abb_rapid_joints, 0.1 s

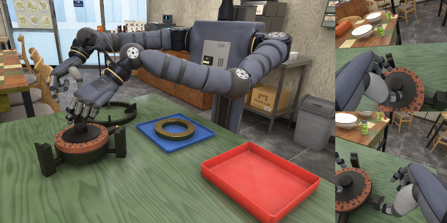R joints 83 49 -75 89 62 -62 71, 681 -229 941, 14 40 -91, 94 -34 0, 35, tips 15 12 124, 15 81 125, 6 44 74, -10 41 66, -22 39 59. L joints 75 -1 -60 59 33 -66 69, 724 -99 926, 15 -41 -90, -98 -15 -9, 35, tips 15 -12 124, 15 -81 126, 6 -44 74, -10 -41 66, -21 -39 60. Torso joints 584. Camera 1037 434 1194, -74 -55 -40, -61 80 2
T_ROB_R: MoveAbsJ [83.1,49.1,-75.2,89.2,62.4,-61.8,71.3], vmax, fine, tool0;
T_ROB_R: g_MoveTo 35.4;
T_ROB_R: Set_thumb [15.2,12.0,124.0];
T_ROB_R: Set_index [14.8,81.4,125.0];
T_ROB_R: Set_middle [6.3,43.5,74.0];
T_ROB_R: Set_ring [-9.8,40.5,65.7];
T_ROB_R: Set_little [-21.6,39.0,59.5];
T_ROB_L: MoveAbsJ [74.6,-1.0,-59.5,59.0,33.3,-65.6,69.3], vmax, fine, tool0;
T_ROB_L: g_MoveTo 35.3;
T_ROB_L: Set_thumb [15.0,-11.9,124.5];
T_ROB_L: Set_index [15.3,-80.9,125.7];
T_ROB_L: Set_middle [6.2,-43.6,74.0];
T_ROB_L: Set_ring [-10.1,-40.6,66.0];
T_ROB_L: Set_little [-21.2,-39.2,59.8];
Set_torso [584.1];

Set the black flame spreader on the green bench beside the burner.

T_ROB_R: g_MoveTo 35.7;
T_ROB_R: Set_thumb [15.2,11.8,124.0];
T_ROB_R: Set_index [14.7,81.5,125.0];
T_ROB_R: Set_middle [6.3,43.5,74.1];
T_ROB_R: Set_little [-21.4,39.0,59.6];
T_ROB_L: MoveAbsJ [73.5,-1.3,-59.9,58.7,32.3,-64.6,69.7], vmax, fine, tool0;
T_ROB_L: g_MoveTo 35.2;
T_ROB_L: Set_thumb [15.0,-12.0,124.5];
T_ROB_L: Set_index [15.3,-81.1,125.8];
T_ROB_L: Set_middle [6.1,-43.9,73.8];
T_ROB_L: Set_ring [-10.2,-40.7,65.7];
T_ROB_L: Set_little [-20.6,-39.3,59.4];
